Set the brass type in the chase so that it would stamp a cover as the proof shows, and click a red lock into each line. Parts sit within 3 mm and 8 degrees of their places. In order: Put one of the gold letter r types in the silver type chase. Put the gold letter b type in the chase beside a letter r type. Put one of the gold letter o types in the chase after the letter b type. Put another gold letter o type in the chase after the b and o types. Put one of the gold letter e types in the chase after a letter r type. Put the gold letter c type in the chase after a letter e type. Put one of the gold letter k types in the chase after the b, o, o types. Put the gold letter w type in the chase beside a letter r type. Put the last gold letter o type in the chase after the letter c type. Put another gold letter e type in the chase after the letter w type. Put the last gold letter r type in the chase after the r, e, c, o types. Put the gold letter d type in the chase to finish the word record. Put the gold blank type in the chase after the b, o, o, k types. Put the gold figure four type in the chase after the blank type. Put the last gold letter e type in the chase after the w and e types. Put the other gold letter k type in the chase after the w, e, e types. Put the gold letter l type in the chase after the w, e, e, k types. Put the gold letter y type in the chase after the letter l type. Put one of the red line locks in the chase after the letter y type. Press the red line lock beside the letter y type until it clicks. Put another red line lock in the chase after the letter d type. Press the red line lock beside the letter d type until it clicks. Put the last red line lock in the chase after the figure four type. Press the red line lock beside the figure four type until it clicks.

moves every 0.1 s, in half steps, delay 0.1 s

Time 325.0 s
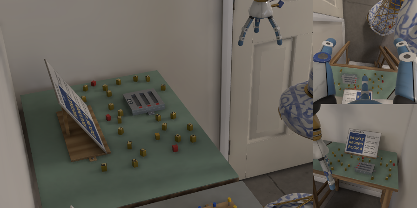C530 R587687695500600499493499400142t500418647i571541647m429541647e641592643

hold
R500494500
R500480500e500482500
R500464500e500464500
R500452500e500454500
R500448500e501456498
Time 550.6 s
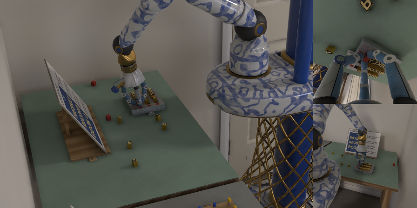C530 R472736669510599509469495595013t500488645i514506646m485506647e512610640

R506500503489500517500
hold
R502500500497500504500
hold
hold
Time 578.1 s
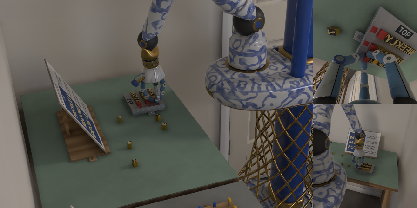C530 R488736675504600506475496597013t500487645i514505646m485506646e519602652

R504502503493498509500m505500498
hold
hold
hold
hold
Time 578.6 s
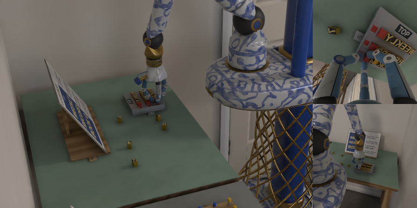C530 R489737675500600502474498597013t500487645i514505646m485506646e519600657

hold
hold
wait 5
Rt500499501i496501499m504500499
R500498500t500496501i499502500m501502500
Rt500493502i502504501m498504501
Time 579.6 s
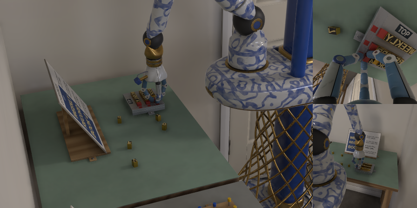C530 R489737675500600502474498597014t500487645i515506646m485506646e519600658

Rt500493501i503504500m497504500
Ri503504501
Ri503504500m498502500
Ri503503501
Ri503503501
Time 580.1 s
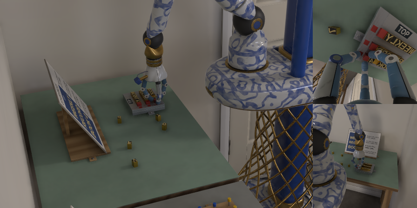C530 R489736675500600502474498597024t500479646i517510646m482510646e520600657

hold
hold
R500488500506500503500i503501501
R500476502512498504500
R499478508517496505500i501500500
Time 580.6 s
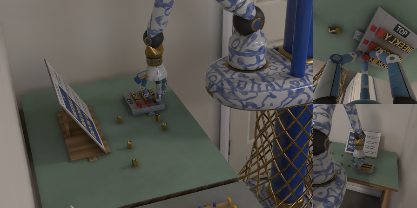C530 R489734675499600506474494596027t500479646i519512647m482511646e522598654

R493486517521494505500i499499500
R491496521519496507500
R493502519514496504500
R498508514508498501500
R499512506
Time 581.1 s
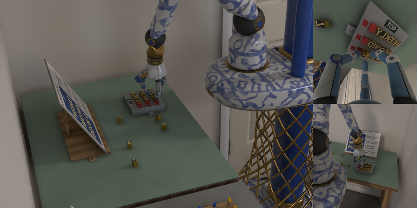C530 R487733680494598519471480594026t500479646i518511647m482511646e525600647

R500514502
R500514502
R500514502
R500510502t500497502
R499498504t500496503
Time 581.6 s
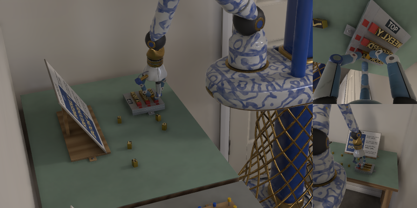C530 R487734679494598519471480594023t500483644i518511647m482511646e523601647

R500488502t500495504
R503484492496502499500t500496503
R506482485490502497500t500499500
R504486488490502497500t500501499
R501492492492502497500
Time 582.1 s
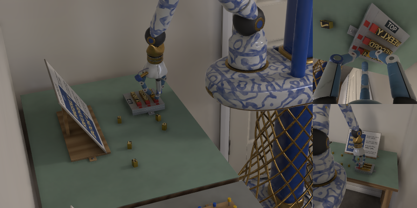C530 R488731678496599515472484595027t500478648i518511647m482511646e525599648

Rt500501499
hold
hold
R500494500t500494500i505502500m495503500
R500484500t500489500i510505500m490505500
R500474502t500484500i514508500m486508500
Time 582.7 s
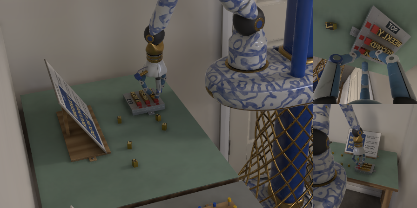C530 R488730677497599513472487595031t500476647i520512647m480512646e527597649

R499464506498500500500
R492448513494500499500
R484436524490498497500
R476432537488498496500
R469434548486498496500
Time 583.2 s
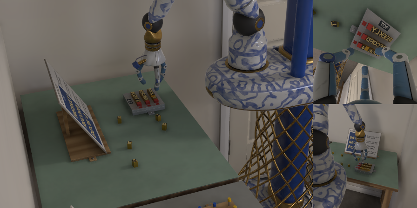C530 R486719679497600509471491595059t500462647i532519647m467519646e533591653

R471452544488498496500
R477476533492498497500
R487492518
R493498509498500500500
hold
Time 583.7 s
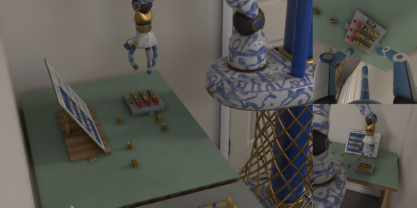C530 R480708688500600500469500595060t500462646i533519647m467519646e532589662

hold
R500500500
hold
hold
hold
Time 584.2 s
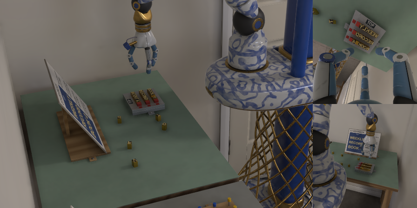C530 R479708689500600500470500595060t500462646i533519647m467519646e532589662

hold
hold
hold
hold
hold
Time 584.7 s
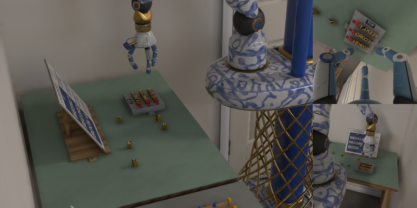C530 R479708689500600500470500595060t500462646i533519647m467519646e532589662

done
